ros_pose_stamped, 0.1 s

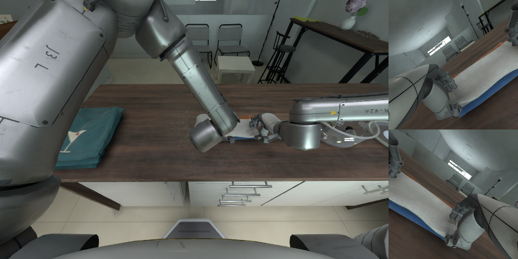R 527 -284 919, 27 4 -96, 96 5 27, 42, tips 14 21 134, 25 80 135, 7 80 136, -11 80 131. L 527 -57 915, 27 -3 -96, -96 1 -27, 42, tips 14 -22 134, 25 -80 136, 7 -80 135, -11 -80 131. Base. Head 0 49. Camera 133 -3 1379, 66 0 -75, 0 -100 0
right_pose: {position: {x: 0.5271, y: -0.2844, z: 0.9187}, orientation: {x: 0.681, y: 0.719, z: 0.109, w: 0.086}}
right_gripper: {position: 0.0424}
right_thumb: {thumb_x: 0.0138, thumb_y: 0.0213, thumb_z: 0.1340}
right_index: {index_x: 0.0250, index_y: 0.0797, index_z: 0.1352}
right_middle: {middle_x: 0.0068, middle_y: 0.0802, middle_z: 0.1356}
right_ring: {ring_x: -0.0113, ring_y: 0.0803, ring_z: 0.1313}
left_pose: {position: {x: 0.5270, y: -0.0570, z: 0.9147}, orientation: {x: -0.694, y: 0.706, z: -0.107, w: 0.087}}
left_gripper: {position: 0.0418}
left_thumb: {thumb_x: 0.0139, thumb_y: -0.0218, thumb_z: 0.1341}
left_index: {index_x: 0.0249, index_y: -0.0796, index_z: 0.1357}
left_middle: {middle_x: 0.0065, middle_y: -0.0800, middle_z: 0.1353}
left_ring: {ring_x: -0.0115, ring_y: -0.0802, ring_z: 0.1314}
base: {forward: 0.0000, left: 0.0000, turn_left: 0.000}
head: {pan: 0.001, tilt: 0.849}

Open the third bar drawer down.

right_pose: {position: {x: 0.5268, y: -0.2845, z: 0.9221}, orientation: {x: 0.681, y: 0.719, z: 0.109, w: 0.086}}
right_gripper: {position: 0.0427}
right_thumb: {thumb_x: 0.0141, thumb_y: 0.0214, thumb_z: 0.1340}
right_index: {index_x: 0.0249, index_y: 0.0796, index_z: 0.1352}
right_middle: {middle_x: 0.0068, middle_y: 0.0801, middle_z: 0.1356}
right_ring: {ring_x: -0.0113, ring_y: 0.0803, ring_z: 0.1312}
left_pose: {position: {x: 0.5266, y: -0.0570, z: 0.9184}, orientation: {x: -0.694, y: 0.706, z: -0.107, w: 0.088}}
left_gripper: {position: 0.0416}
left_thumb: {thumb_x: 0.0141, thumb_y: -0.0212, thumb_z: 0.1347}
left_middle: {middle_x: 0.0065, middle_y: -0.0799, middle_z: 0.1353}
left_ring: {ring_x: -0.0114, ring_y: -0.0799, ring_z: 0.1311}
head: {pan: 0.002, tilt: 0.849}
